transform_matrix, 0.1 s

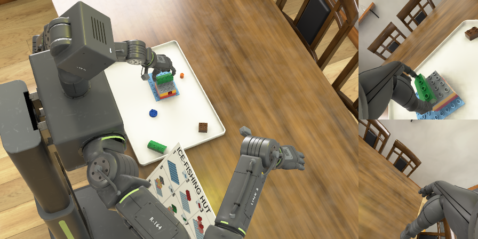R 490 -297 1196, 0 0 -100, 100 0 0, 81, tips 13 -10 103, 18 89 104, 3 90 105, -11 90 102, -24 88 86. L 386 286 844, 1 0 -100, -100 2 -1, 39, tips 13 -5 105, 13 -75 105, 6 -38 52, -9 -35 47, -18 -35 43. Base. Camera 21 -676 2377, 20 44 -88, 93 -36 3
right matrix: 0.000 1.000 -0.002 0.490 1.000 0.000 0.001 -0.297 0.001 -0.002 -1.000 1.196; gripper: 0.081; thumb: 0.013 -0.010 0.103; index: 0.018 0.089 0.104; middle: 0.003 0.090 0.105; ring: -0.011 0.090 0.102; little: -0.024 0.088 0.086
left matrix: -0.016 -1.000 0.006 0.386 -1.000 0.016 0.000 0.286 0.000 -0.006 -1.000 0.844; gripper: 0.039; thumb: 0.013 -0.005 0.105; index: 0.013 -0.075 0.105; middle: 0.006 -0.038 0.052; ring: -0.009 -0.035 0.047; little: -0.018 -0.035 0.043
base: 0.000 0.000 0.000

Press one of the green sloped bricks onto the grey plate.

right matrix: 0.000 1.000 -0.002 0.490 1.000 0.000 0.002 -0.296 0.002 -0.002 -1.000 1.196
left matrix: -0.007 -1.000 0.004 0.386 -1.000 0.007 -0.024 0.286 0.024 -0.004 -1.000 0.841; gripper: 0.024; thumb: 0.013 -0.021 0.104; index: 0.014 -0.059 0.105; middle: 0.006 -0.037 0.053; ring: -0.008 -0.035 0.048; little: -0.018 -0.035 0.042
